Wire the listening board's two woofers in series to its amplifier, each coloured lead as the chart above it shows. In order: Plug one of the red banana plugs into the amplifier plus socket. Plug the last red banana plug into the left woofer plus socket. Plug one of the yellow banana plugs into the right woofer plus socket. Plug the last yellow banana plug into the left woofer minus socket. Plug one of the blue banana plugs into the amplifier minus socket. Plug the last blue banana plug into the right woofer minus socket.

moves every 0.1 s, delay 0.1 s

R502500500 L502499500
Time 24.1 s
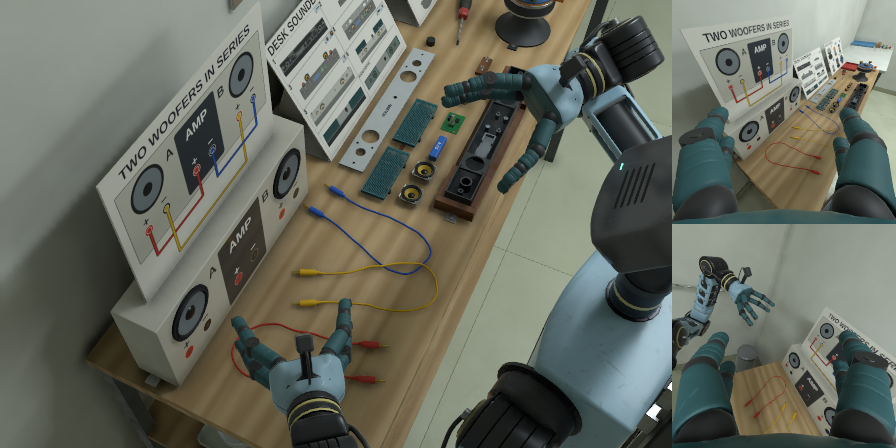C555 R545679405414524455449465579112t519434631i519566631m481566631r481434631e604725477 L486710355479534592598504521112t519566631i519434631m481434631r481566631e508764284

R502497500 L502496500
R502490500e500491500 L502490500e500490500
R502480500e500481500 L501481500e500481500
R502473500e500474500 L501473500e500474500
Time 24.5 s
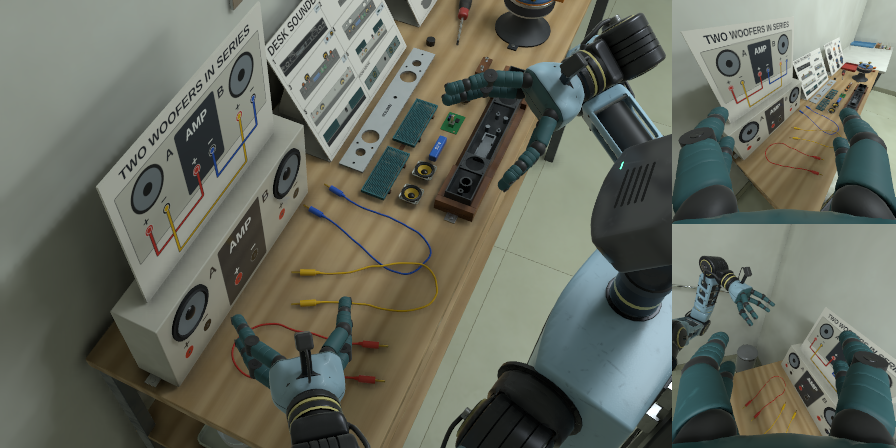C555 R544677405414524455449465579112t519434631i519566631m481566631r481434631e604724477 L486708355479534592598503521112t519566631i519434631m481434631r481566631e508763283

R502471500e500473500 L502471500e499472500
R502474500e500475500 L502473500e500474500
R501482500e501482501 L502481500e502482501
hold
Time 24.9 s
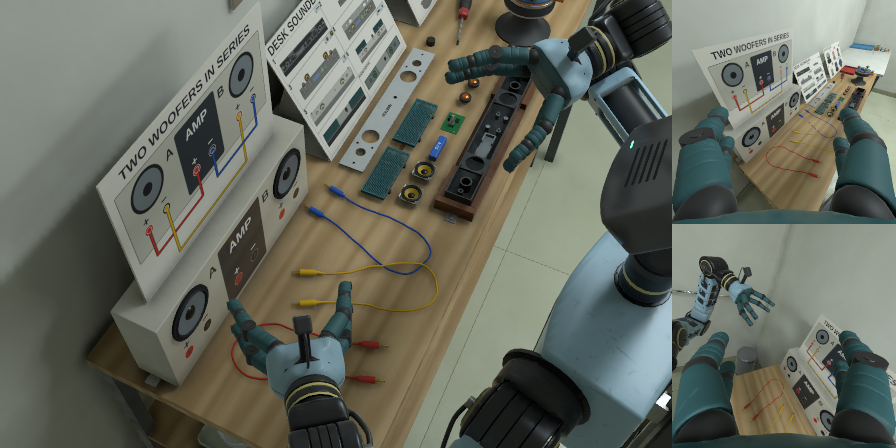C555 R545669405414524455449465579112t519434631i519566631m481566631r481434631e604714477 L486700355479534592598503521112t519566631i519434631m481434631r481566631e508754283

hold
R502499500
hold
hold
hold
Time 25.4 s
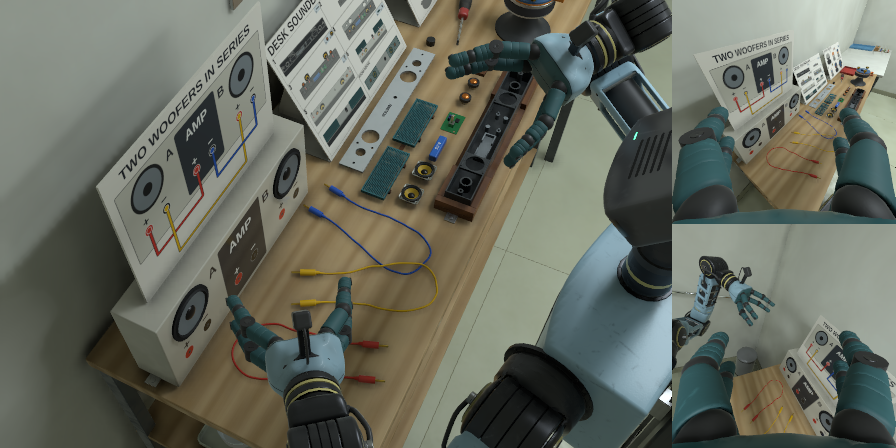C555 R544667405414524455449465579112t519434631i519566631m481566631r481434631e604712478 L486698355479534592598503521112t519566631i519434631m481434631r481566631e509751284

L502498500t500489500i500511500m500511500r500489500
L502497500t500488500i500512500m500512500r500488500
Lt500489500i500511500m500511500r500489500
Lt500489500i500511500m500511500r500489500
Lt500489500i500511500m500511500r500489500
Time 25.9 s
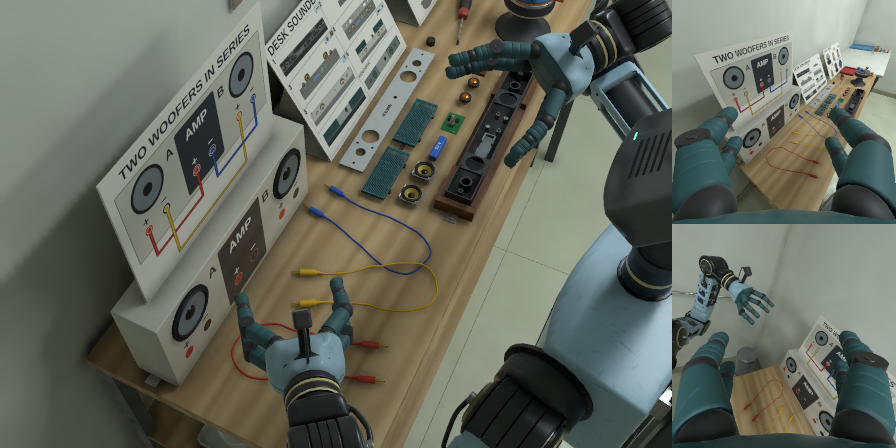C555 R544666405414524455449465579112t519434631i519566631m481566631r481434631e604712478 L486697355479534592598503521093t519554631i519445631m481445631r481555631e508751284

Lt500489500i500511500m500511500r500489500
Lt500489500i500511500m500511500r500489500
Lt500489500i500511500m500511500r500489500
Lt500489500i500511500m500511500r500489500
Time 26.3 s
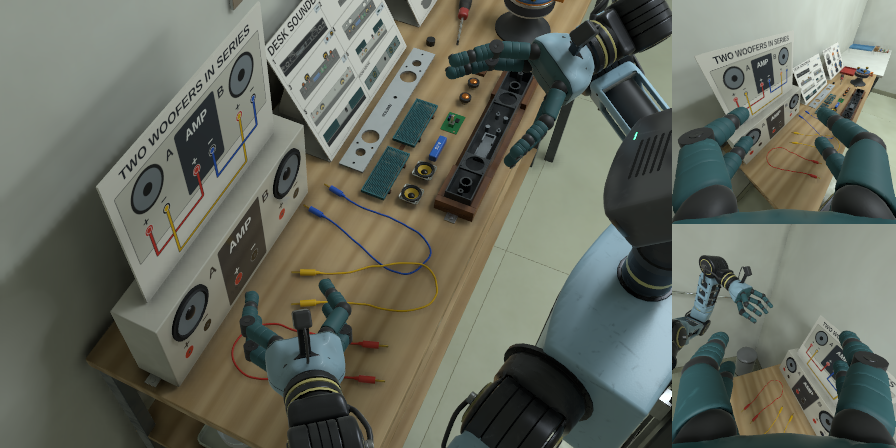C555 R544666405414524455449465579112t519434631i519566631m481566631r481434631e604712478 L486697355479534592598503521067t519540631i519457631m481457631r481543631e508751284

L502498500t500488500i500512500m500512500r500488500
R502500500 L503498500t500488500i500512500m500512500r500488500
Li500512500m500512500r500488500
Lt500494499i500506499m500506499r500494499
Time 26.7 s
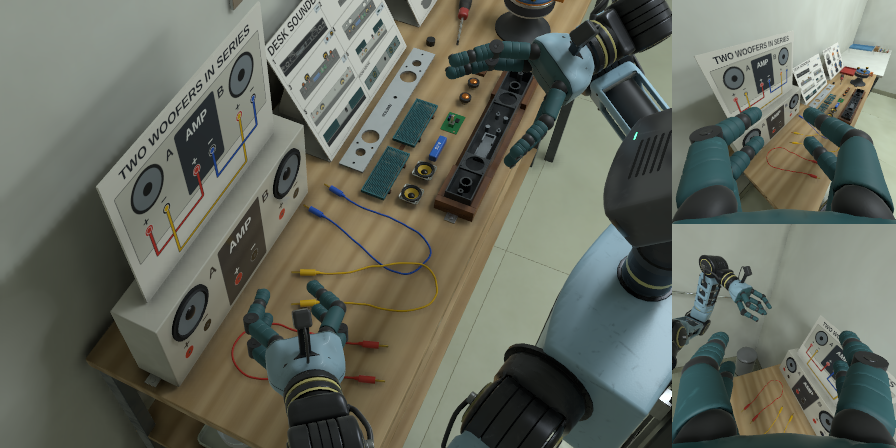C555 R544666405414524455449465579112t519434631i519566631m481566631r481434631e604712478 L486697355479534592598503521039t519526632i519471632m481471632r481529632e508751283

Li500506499m500506499r500494499
Lt500496499i500506499m500505499r500494499
Lt500491497i500514496m500514496r500486496
Lt500497500i500506499m500506499r500494499
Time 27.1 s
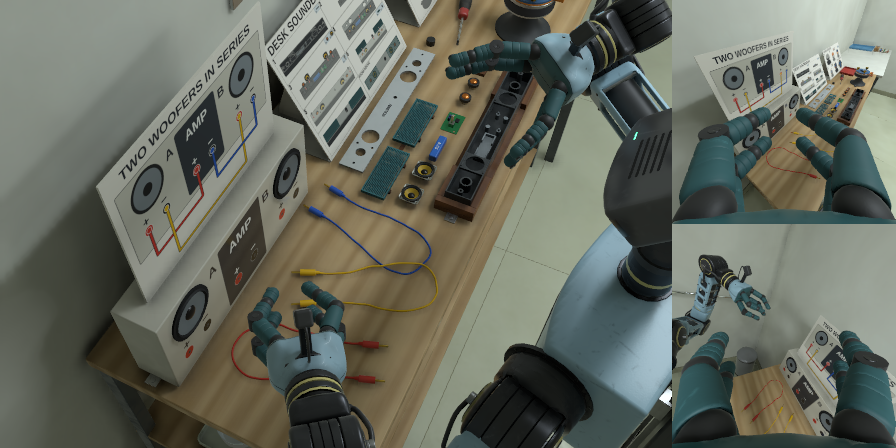C555 R545667405414524455449465579112t519434631i519566631m481566631r481434631e604712478 L486697355479534592598503521026t519520631i519478631m481478631r481522631e508751283

L501500501501500497500t500502501i500498501m500499501r500502501
L500502503501500491500m500495502
L498505506502500483500t500503501e497502505
L497508509502500475500e495503507
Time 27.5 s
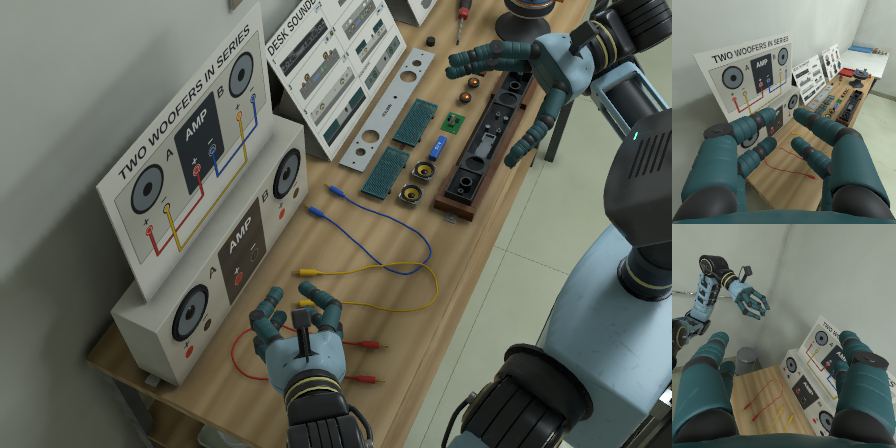C555 R545667405414524455449465579112t519434631i519566631m481566631r481434631e604712478 L486697356481534592598500521019t519518631i519483631m481483631r481517631e508751283

L495511513503500467500e493505512
L495514517502499459500e493506513
L495517520500499452500e492506516
L496520524497499445500e491506518
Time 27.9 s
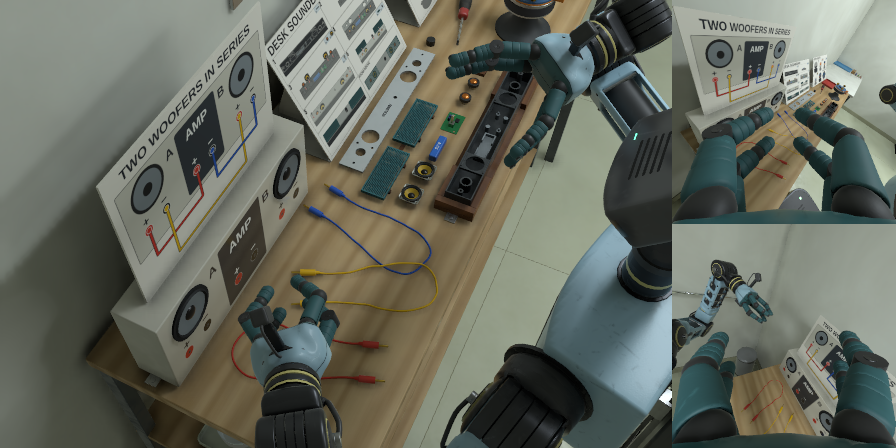C555 R545667405414524455449465579112t519434631i519566631m481566631r481434631e604712478 L485700359491535593593471520021t519519631i519481631m481482631r481519631e506752287

L497524529493499439500e490506520
L499527534488498434500e489506523
L502530538482498431500e488506525
L506533542476498428500e488505528
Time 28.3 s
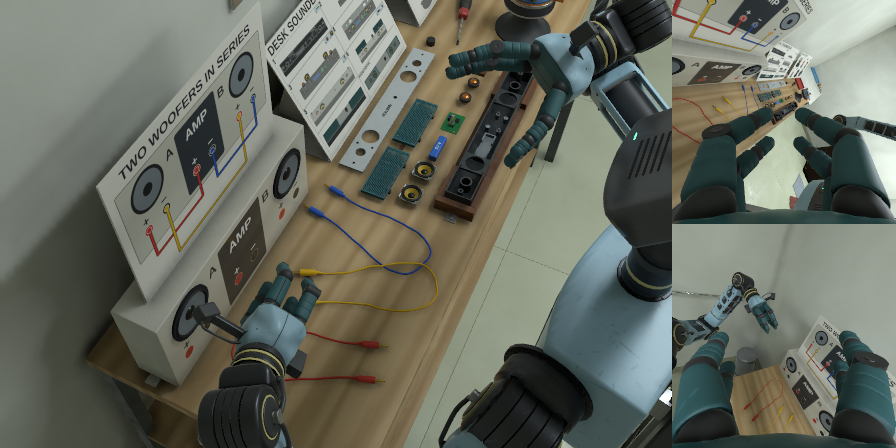C555 R544667405414524455449465579112t519434631i519566631m481566631r481434631e604712478 L483709369518537591547415525022t519519631i519481631m481482631r481519631e503754293

L511536545468498427500e488504529
L516539547460497428500e488502531
L521541547452497430500e488500532
L525543547445496434500e488499533
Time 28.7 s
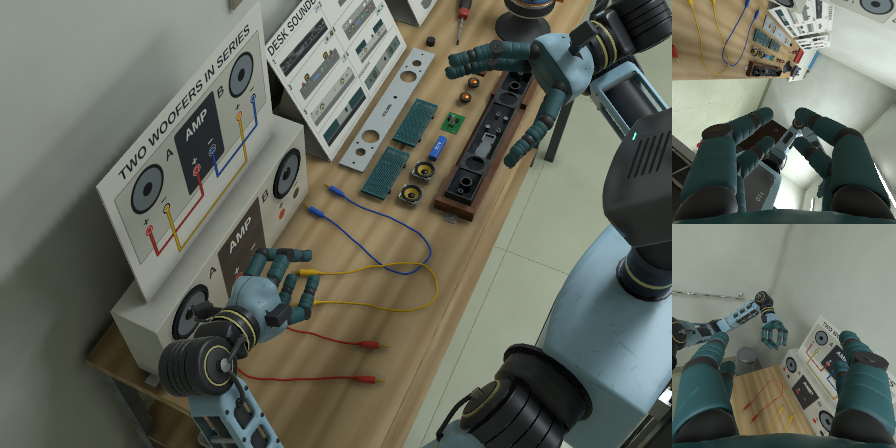C555 R544667405414524455449465579112t519434631i519566631m481566631r481434631e604712477 L486721384550535579469422554022t519519631i519481631m481481631r481519631e498755303

L529546545438496438500e489497533
L532548541432495444500
L534550536427495451500
L534551531424494458500
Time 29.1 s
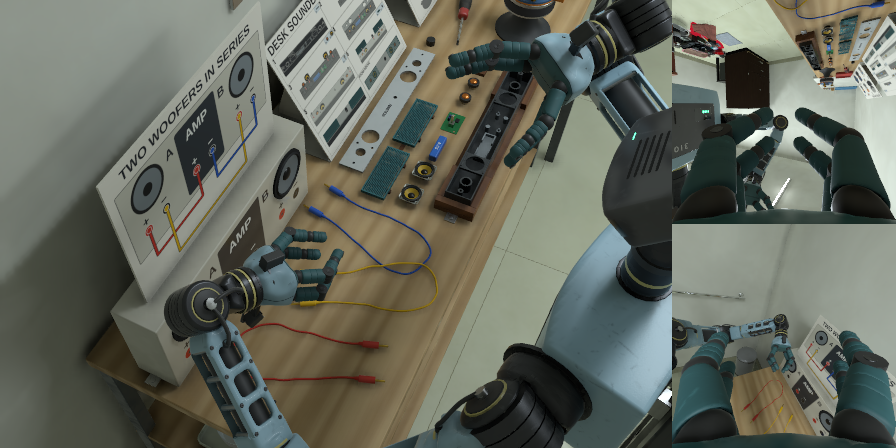C555 R544667406414524455449465579112t519434631i519566631m481566631r481434631e604712477 L495737399575534556437512577022t519519631i519481631m481481631r481519631e494755315

L533551525421493466500e492489531
L530551518421491473500e492487528
L526550512422490481500e492485526
L520549505424489487500e494487524
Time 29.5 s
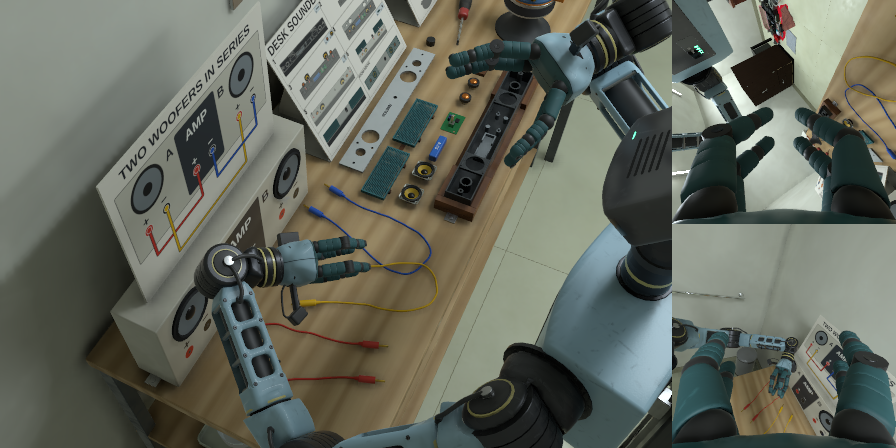C555 R545667406414524455449465579112t519434631i519566631m481566631r481434631e604712477 L507754409589534530459589521022t519519631i519481631m481481631r481519631e491752325

L515546501428489492500e495487523
L510542497433488497500e496487521
L506538494438488500500e497487519
L502533492445488503500e498489516
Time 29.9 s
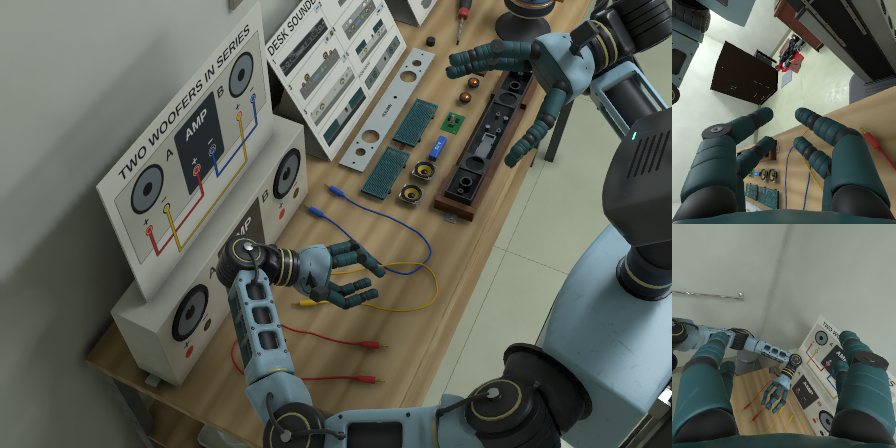C555 R545667406414524455449465579112t519434631i519566631m481566631r481434631e604712477 L513771410592538509475576440022t519519631i519481631m481481631r481519631e489747333

L500528491452489505500e498489513
L498523491459490506500e498490511
L497518491467491506500e498491509
L496513493475493505500e499493507
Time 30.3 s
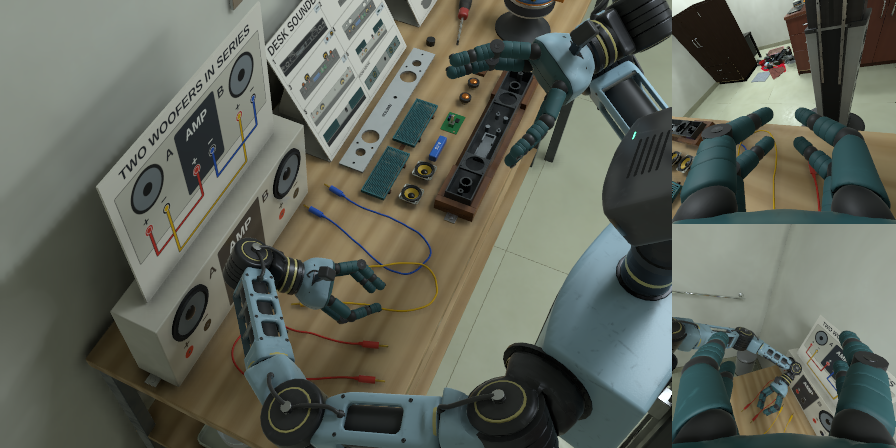C555 R545667406414524455449465579112t519434631i519566631m481566631r481434631e604712477 L513781407591541497483531407022t519519631i519481631m481481631r481519631e489744338

L497508495484495504500
L499505497491497503500
hold
hold
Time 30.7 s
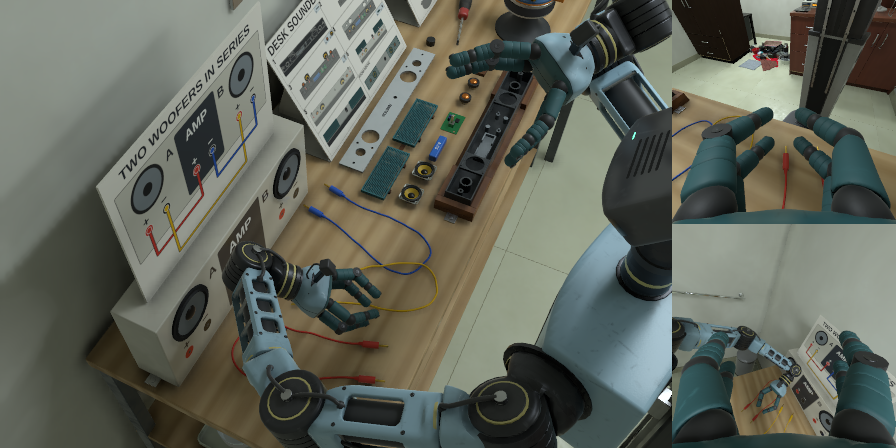C555 R545667406414524455449465579112t519434631i519566631m481566631r481434631e604712477 L511786405589544492491501400022t519519631i519481631m481481631r481519631e488742339

L501499499
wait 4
L500500499
hold
hold
L501499499
hold
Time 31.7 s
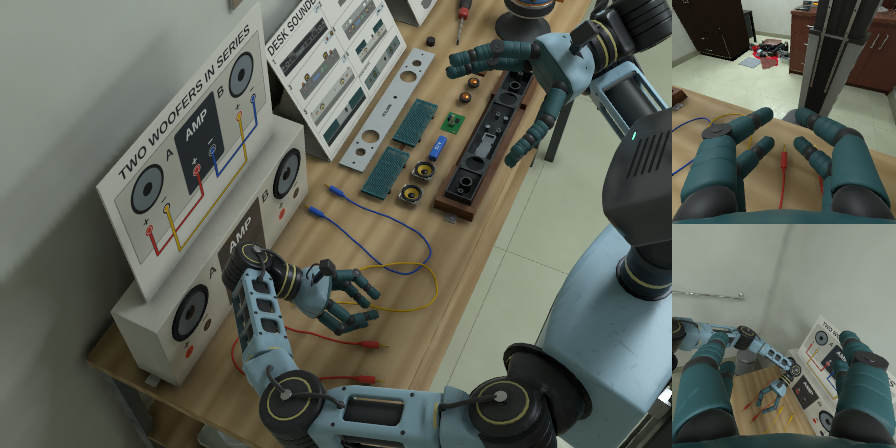C555 R545667406414524455449465579112t519434631i519566631m481566631r481434631e604712477 L511786405589545492491500400022t519519631i519481631m481481631r481519631e488742339

hold
L501511499
L501524499
L501537499500501499500
L501541499
L502538499
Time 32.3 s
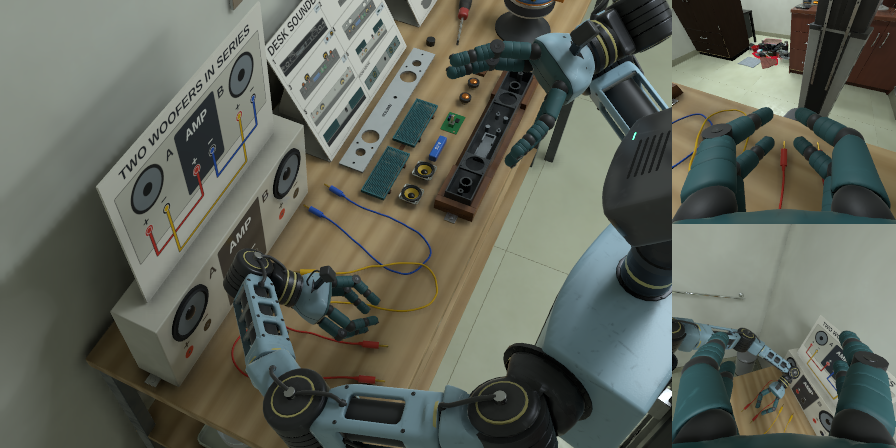C555 R545667406414524455449465579112t519434631i519566631m481566631r481434631e604712477 L511792405589544492491500400022t519519631i519481631m481481631r481519631e490744341

L502531499
L501519499
hold
hold
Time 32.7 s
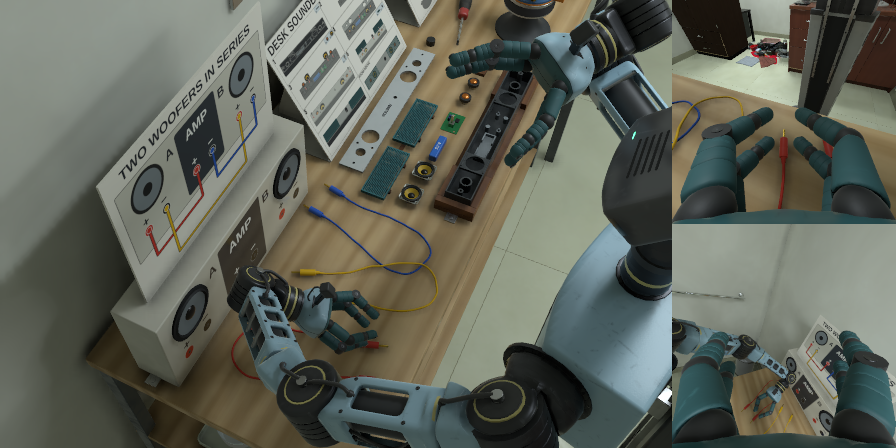C555 R545667406414524455449465579112t519434631i519566631m481566631r481434631e604712477 L511804404590543491490500400022t519519631i519481631m481481631r481519631e493749346

hold
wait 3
L502503499t500497499i500504499m500504499r500496499
L503506499t500490497i500515495m500514495r500485495
L503509499500501501500t500496499i500506498m500506498r500494498
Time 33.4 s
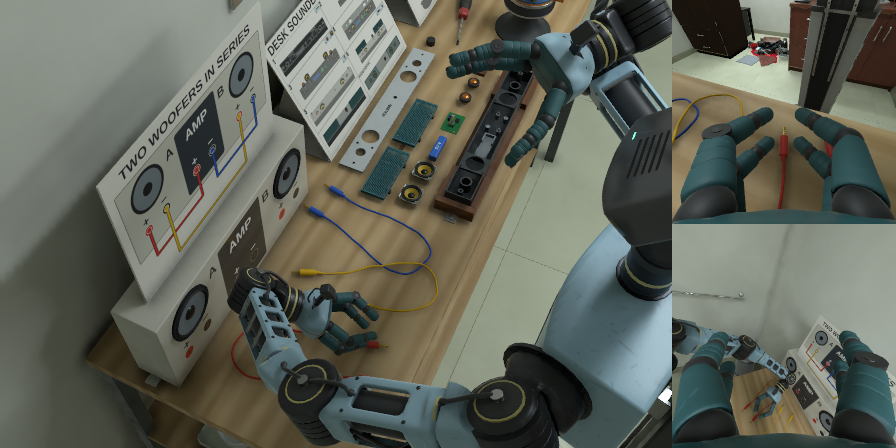C555 R545667406414524455449465579112t519434631i519566631m481566631r481434631e604712477 L511805404589544491490500400021t519518631i519482631m481482631r481518631e494749347

L503510499t500490496i500515494m500515494r500485494
L502510499t500503502i500494503m500495503r500506503
L502510499r500507503
L502511499
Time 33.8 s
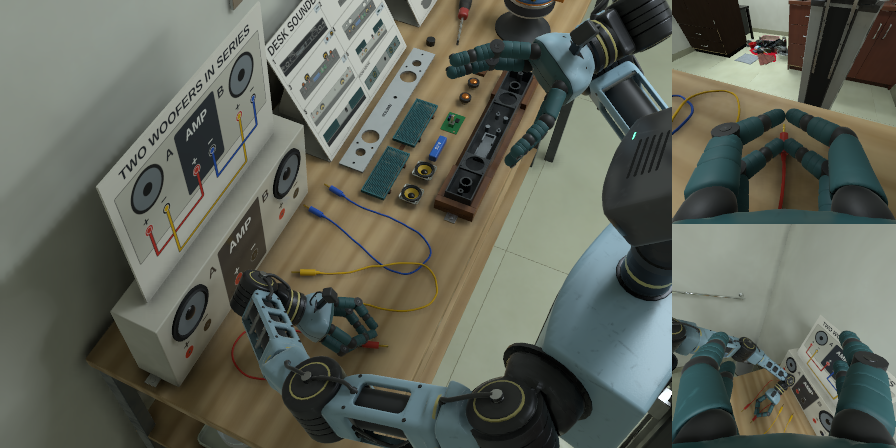C555 R545667406414524455449465579112t519434631i519566631m481566631r481434631e604712477 L512808404589545491489500401000t519510628i519494627m481493627r481507627e495750348

L502511499
L501511499
L501510499m500499500
hold
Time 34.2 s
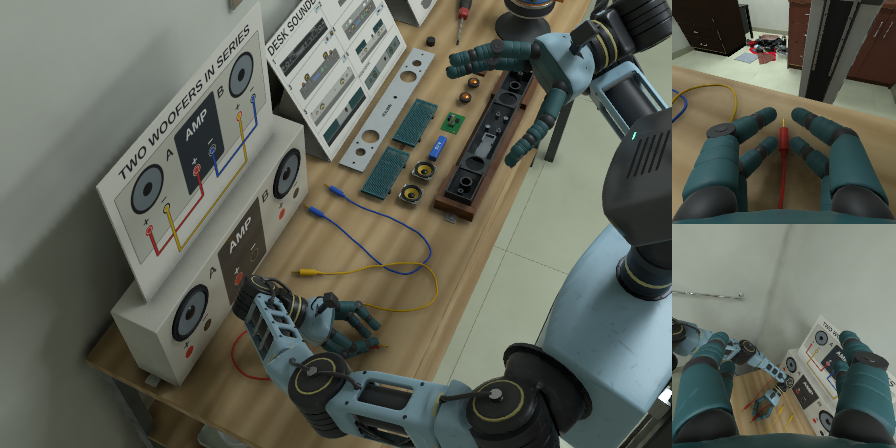C555 R545667406414524455449465579112t519434631i519566631m481566631r481434631e604712477 L512812404589545490489500401014t519515631i519485631m481485631r481515631e497752351

hold
hold
hold
L500500499
L500501499
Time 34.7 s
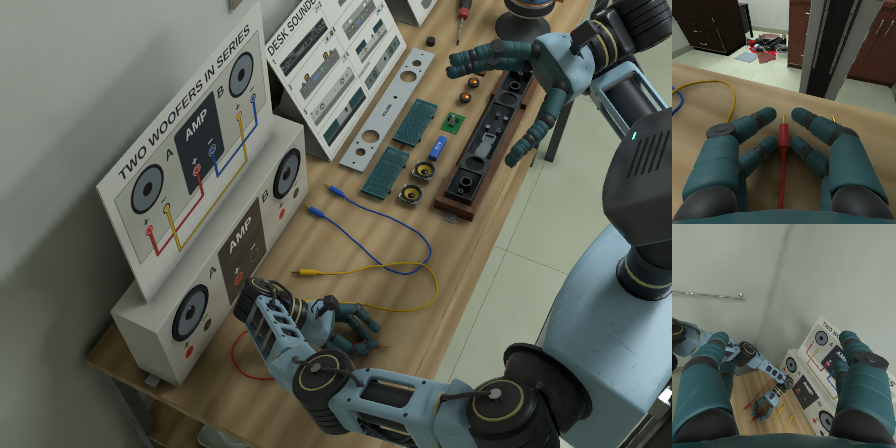C555 R545667406414524455449465579112t519434631i519566631m481566631r481434631e604712477 L512814404589545490489500401015t519515631i519484631m481485631r481515631e498752352

hold
L501501499
Lm500499500
hold
hold
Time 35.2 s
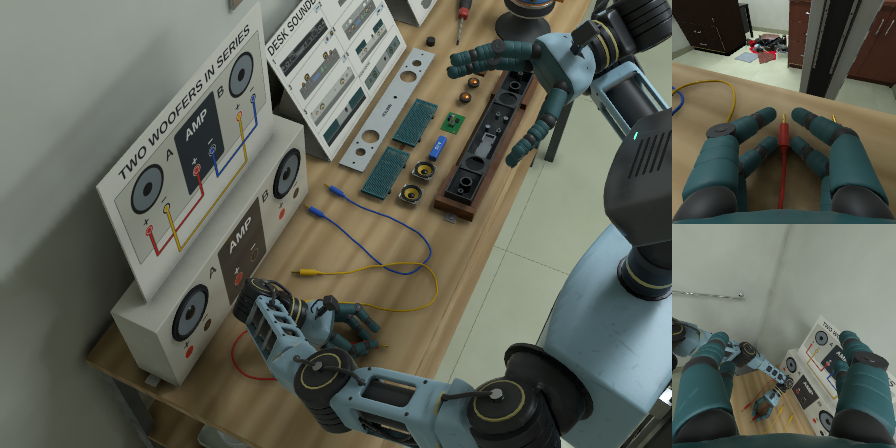C555 R545667406414524455449465579112t519434631i519566631m481566631r481434631e604712477 L512814404589545491489500401015t519515631i519484631m481485631r481515631e498752353

L501500499r500501501
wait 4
Lm500515496r500484495
Lm500515495
Lr500486495
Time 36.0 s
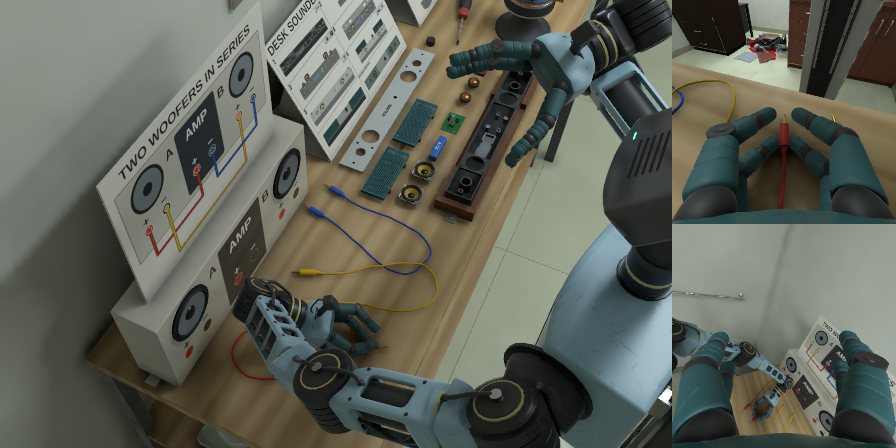C555 R545667406414524455449465579112t519434631i519566631m481566631r481434631e604712477 L512814404589545490489500401015t519515631i519484631m481488630r481512631e498752352

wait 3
Lr499488495
Lr499488495
Lr499488495
hold
hold
L502497499
L502495499
hold
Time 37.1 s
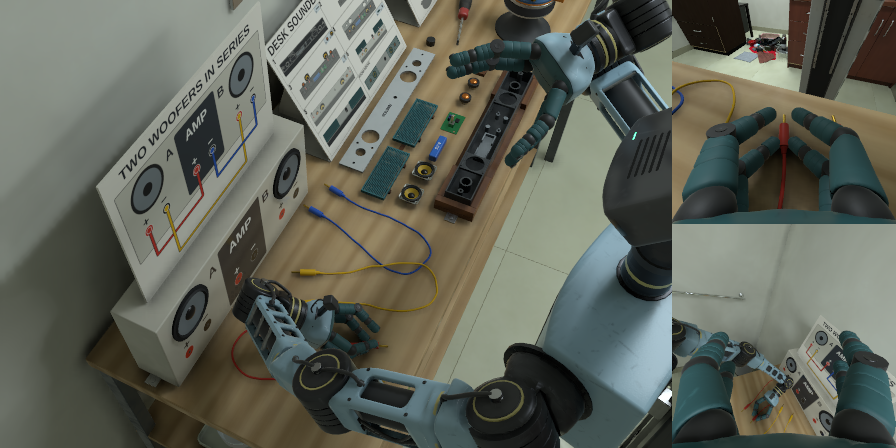C555 R545667406414524455449465579112t519434631i519566631m481566631r481434631e604712477 L512814404589545490489500401015t519515631i519484631m481488631r481512631e498752352

L501496499500500500500
hold
hold
hold
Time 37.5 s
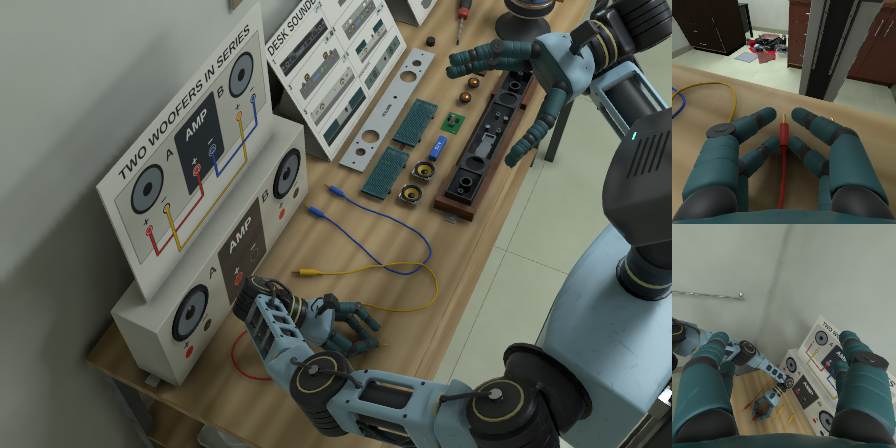C555 R545666406414524455449465579112t519434631i519566631m481566631r481434631e604712477 L512813404589545490489500401015t519515631i519484631m481488631r481512631e497752351

L501490499
L500481499500499500500
L497476500500494499500
L494478501500488498500
L491485502500483497500
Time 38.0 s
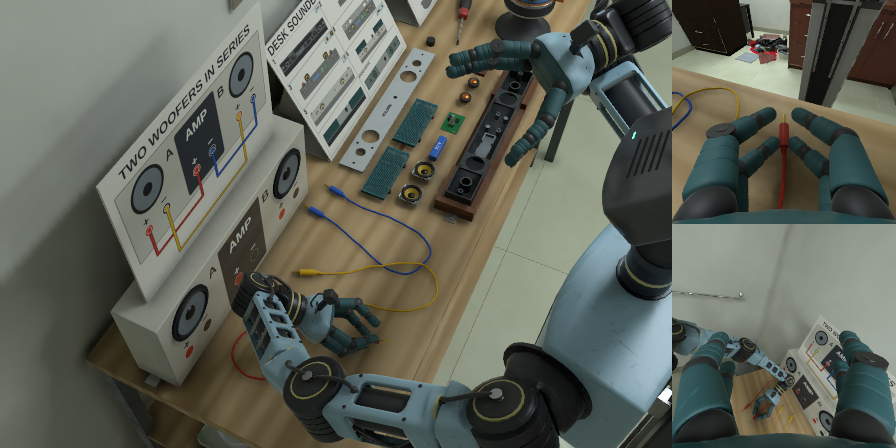C555 R545667406414524455449465579112t519434631i519566631m481566631r481434631e604712477 L512808405589545492491500400015t519515631i519484631m481488631r481512631e495750347

L489491503500479496500
L488496504500477496500
L488498504501477496500
L489498503501477497500
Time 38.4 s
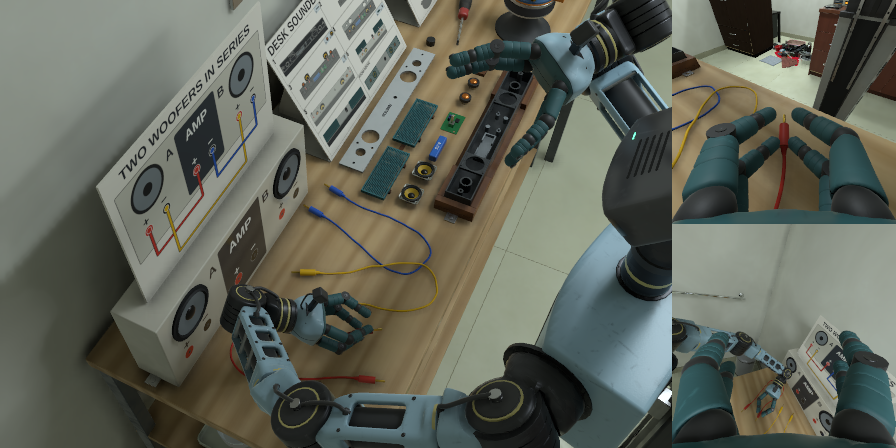C555 R545667406414524455449465579112t519434631i519566631m481566631r481434631e604712477 L508804406590542512514500401015t519515631i519484631m481488631r481512631e491750338

L489498503501477497500
L489498503501476497500
L489498503502476496500
L489498503502476497500
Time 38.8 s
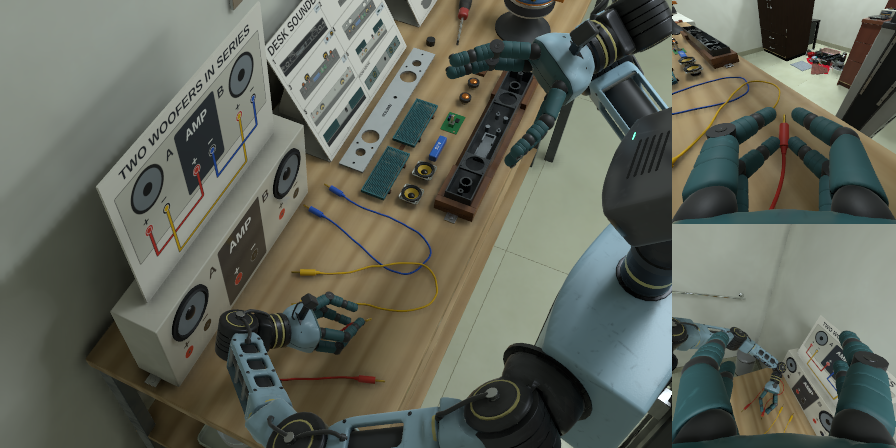C555 R545667406414524455449465579112t519434631i519566631m481566631r481434631e604712477 L504804408586539534537500407015t519515631i519484631m481488631r481512631e491750327

L489498503502477497500
L489498504502477497500
L489498504502477498500
L489498504502476498500
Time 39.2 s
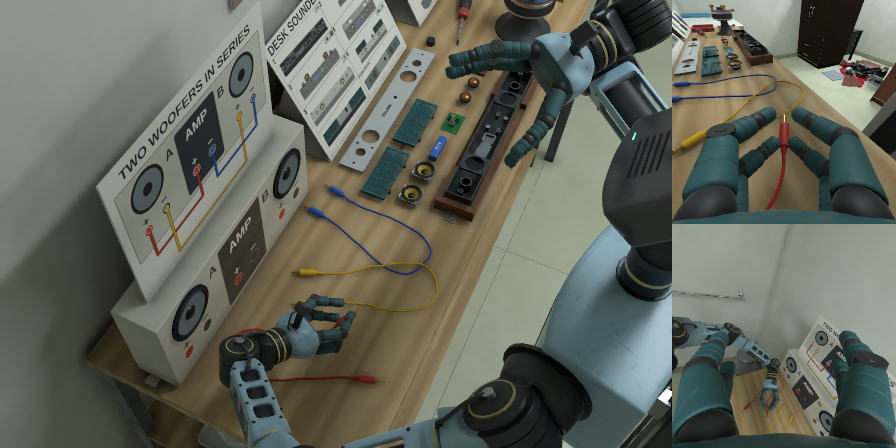C555 R545667405414524455449465579112t519434631i519566631m481566631r481434631e604712477 L499803410573534559563499423015t519515631i519484631m481488631r481512631e491751316

L490498503502476499500
L490498503502476499500
L491498504502476499500
L491498505502476499500
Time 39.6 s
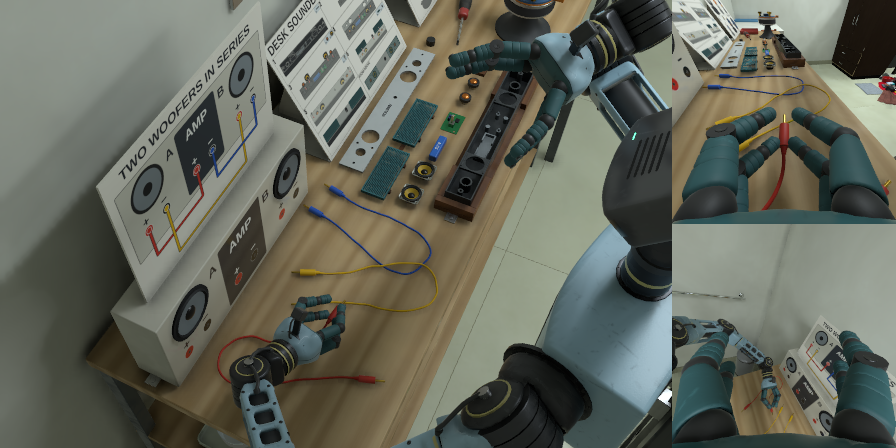C555 R545667406414524455449465579112t519434631i519566631m481566631r481434631e604712477 L495802412556532576580499441015t519515631i519484631m481488631r481512631e493750306

L491499505501477500500
L490498504501477500500
L491498505500477500500e506499487
L491498505500476500500e506500489
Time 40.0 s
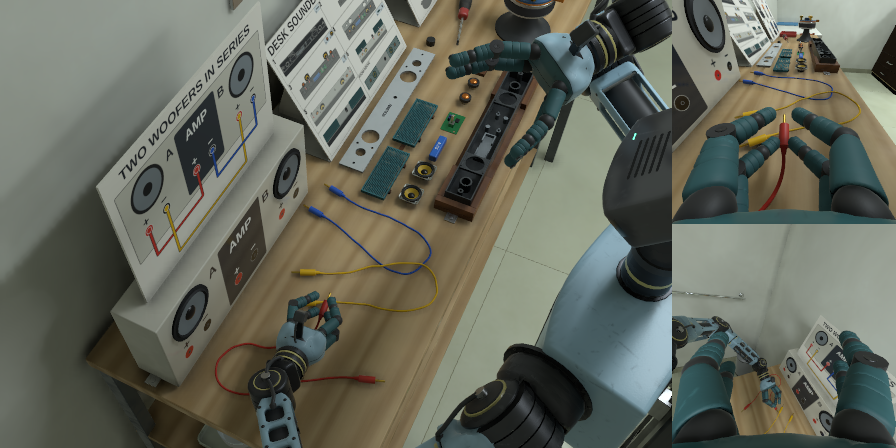C555 R545667405414524455449465579112t519434631i519566631m481566631r481434631e604712477 L491802414533531589594499465015t519515631i519484631m481488631r481512631e496750300

L491498506500476501500e508505491
L491499505499476501500
L491499506499476501500
L491499506498477500500
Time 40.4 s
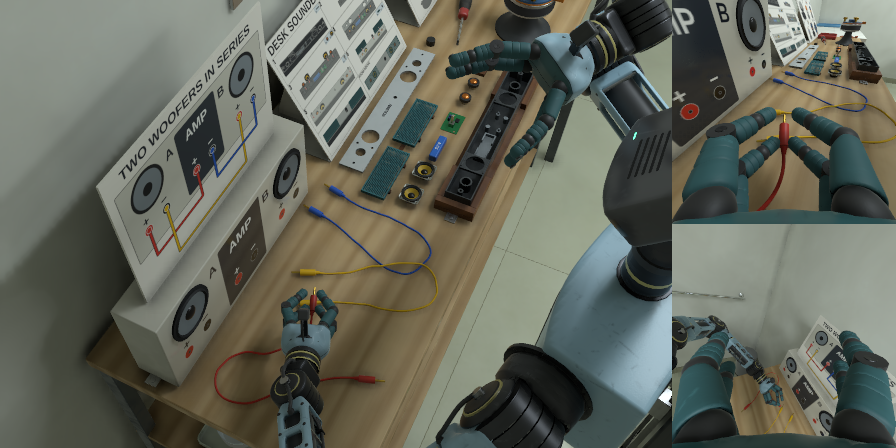C555 R545667406414524455449465579112t519434631i519566631m481566631r481434631e604712478 L486801416504531595600500496015t519515631i519484631m481488631r481512631e499751296

L491499506498476500500
L491498506498476500500
L491498507498476500500
L490498507498476499500
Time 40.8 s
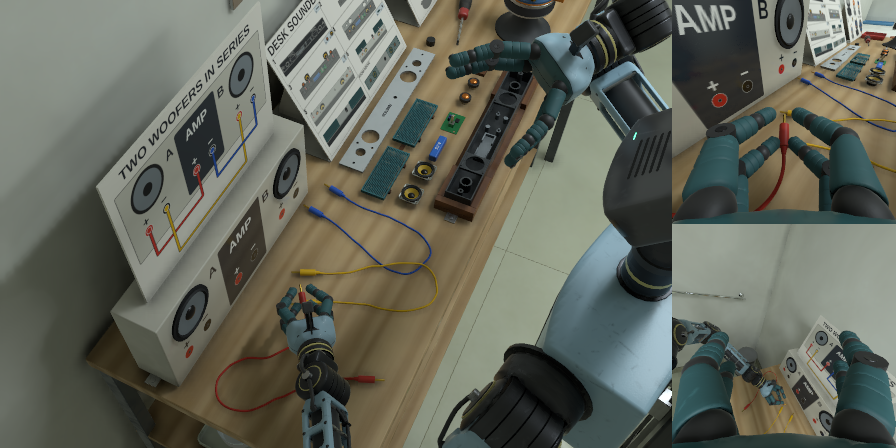C555 R545667406414524455449465579112t519434631i519566631m481566631r481434631e604712477 L482801418478534592597500523015t519515631i519484631m481488631r481512631e506760295

L490498507497476499500
L490498507497476499500
L490498507497476499500
L490498507497476499500
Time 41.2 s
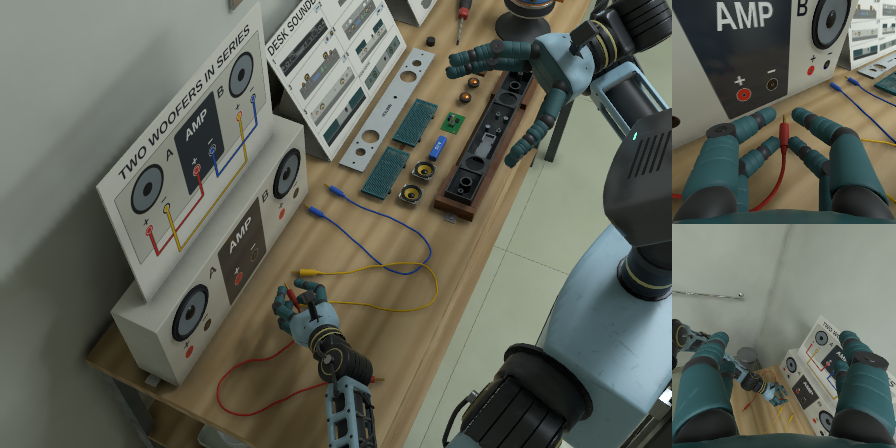C555 R545667406414524455449465579112t519434631i519566631m481566631r481434631e604712477 L478801420454537581587499549015t519515631i519484631m481488631r481512631e514769300

L490498507498476498500
L490498508498476498500
L489498508498476498500e520517541
L488498508498477498500e516512542
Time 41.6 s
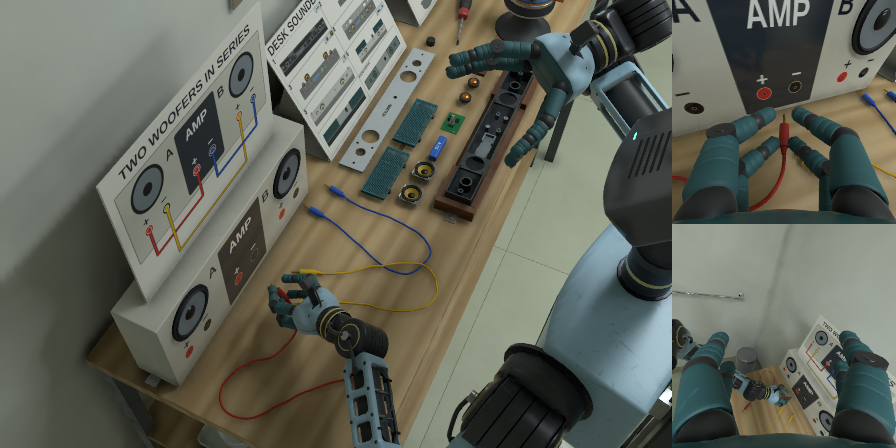C555 R545667406414524455449465579112t519434631i519566631m481566631r481434631e604712477 L473801422435541564570499571015t519515631i519484631m481488631r481512631e522778311

L488498508498479498500
L486500509499483498500
L486501509499487499500
L490501507
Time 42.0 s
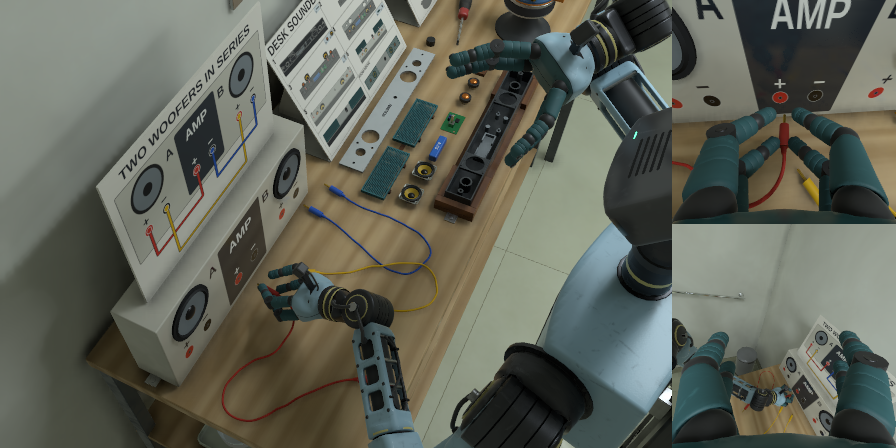C555 R545667406414524455449465579112t519434631i519566631m481566631r481434631e604712478 L468801424423544545550500587015t519515631i519484631m481488631r481512631e527781324

L495500504500496500500
hold
hold
hold
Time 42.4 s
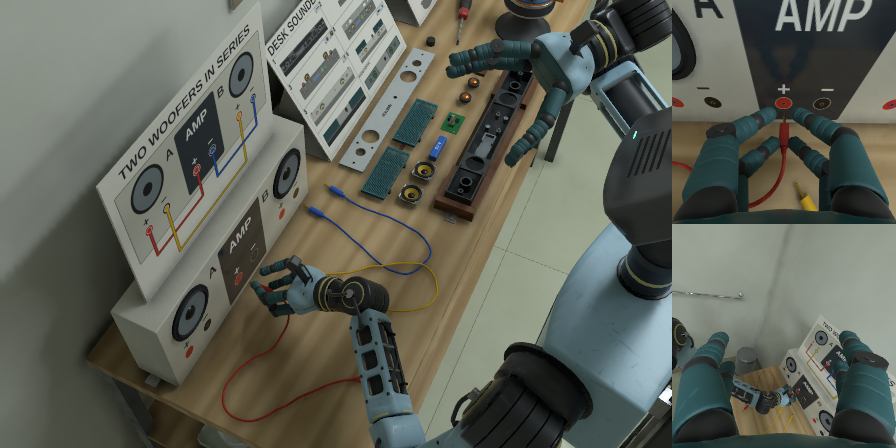C555 R545667406414524455449465579112t519434631i519566631m481566631r481434631e604712478 L466802426420545539544500590015t519515631i519484631m481488631r481512631e528781330

hold
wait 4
L496500501
L491500503
L488500504499500500500
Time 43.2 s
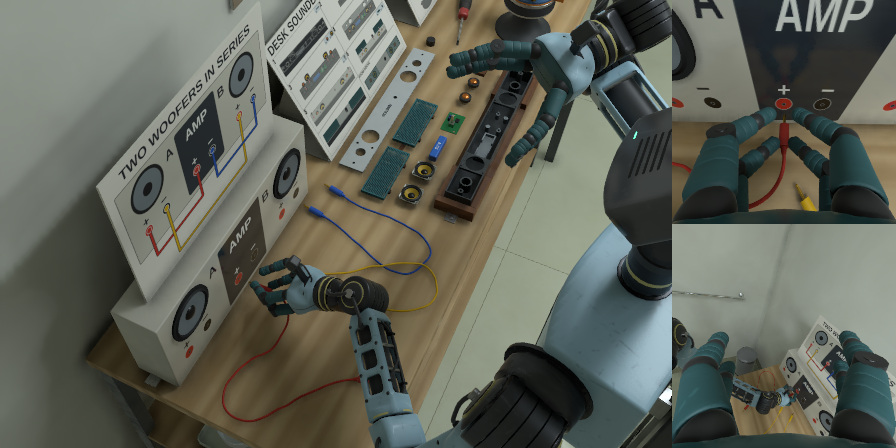C555 R545667406414524455449465579112t519434631i519566631m481566631r481434631e604712478 L465802426420545539544500590015t519515631i519484631m481488631r481512631e528781330

L489500504
L492500503
L494499502
L495499502
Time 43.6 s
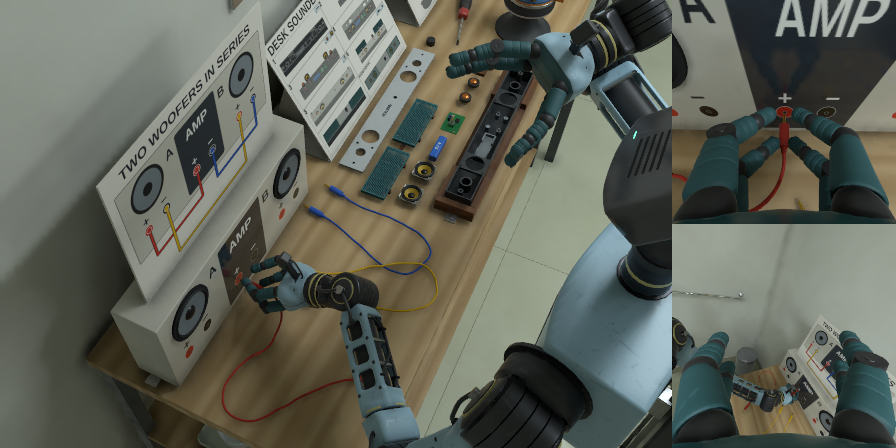C555 R545667406414524455449465579112t519434631i519566631m481566631r481434631e604712478 L461802428420545539544500590015t519515631i519484631m481488631r481512631e526780332

L495499502
L495499502
L495500502
L495500502
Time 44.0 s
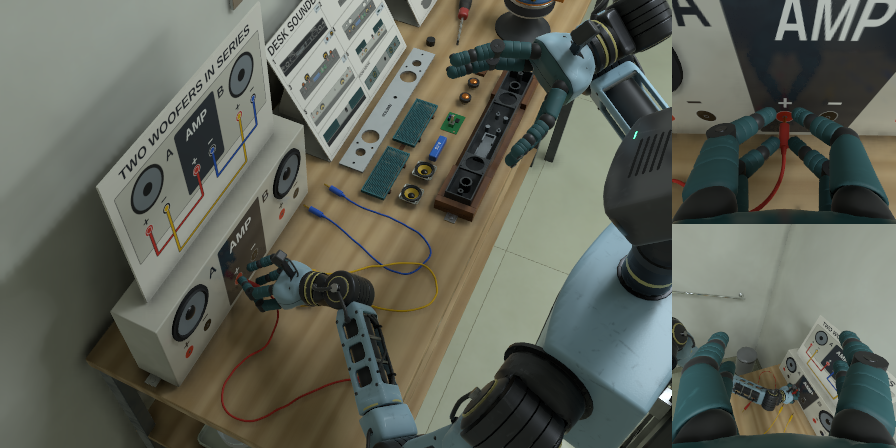C555 R545667406414524455449465579112t519434631i519566631m481566631r481434631e604712478 L459802429420546539544500590015t519515631i519484631m481488631r481512631e525780333

L494500503
hold
L496500501
hold
